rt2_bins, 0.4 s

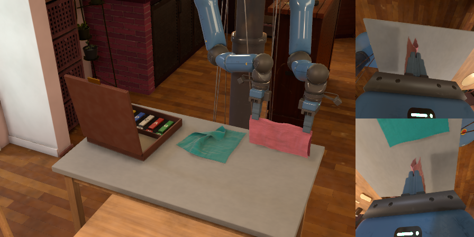R 467 62 955, 16 -5 -99, -93 33 -17, 2. L 537 259 955, 15 -5 -99, 93 -33 16, 2. Base. Camera 2028 47 1875, -84 -17 -52, -18 98 -2

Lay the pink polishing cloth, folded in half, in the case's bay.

0 128 128 134 127 127 128 249 128 128 134 128 126 128 255 128 128 128
